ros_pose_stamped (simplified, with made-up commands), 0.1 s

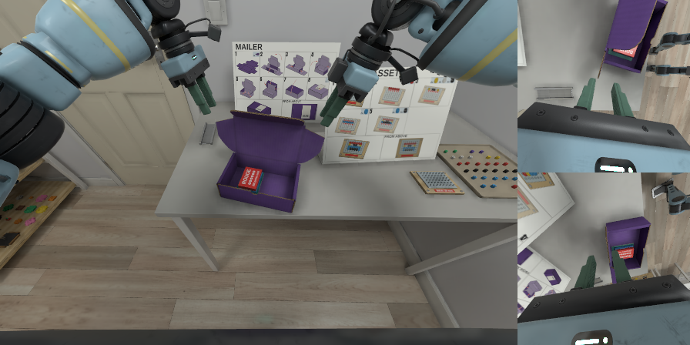R 598 -166 224, 5 27 -96, -98 19 0, 30. L 654 131 224, -5 -28 -96, -98 19 0, 30. Base. Camera 218 0 447, 67 0 -75, 0 -100 0
right_pose: {position: {x: 0.5985, y: -0.1656, z: 0.2237}, orientation: {x: -0.630, y: 0.765, z: 0.087, w: 0.105}}
right_gripper: {position: 0.0299}
left_pose: {position: {x: 0.6538, y: 0.1312, z: 0.2238}, orientation: {x: 0.631, y: -0.762, z: 0.092, w: 0.112}}
left_gripper: {position: 0.0300}
base: {forward: 0.0000, left: 0.0000, turn_left: 0.000}

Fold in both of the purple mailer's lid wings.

right_pose: {position: {x: 0.5981, y: -0.1651, z: 0.2187}, orientation: {x: -0.628, y: 0.767, z: 0.089, w: 0.102}}
left_pose: {position: {x: 0.6550, y: 0.1296, z: 0.2199}, orientation: {x: 0.630, y: -0.763, z: 0.092, w: 0.111}}
base: {forward: 0.0001, left: 0.0000, turn_left: 0.000}
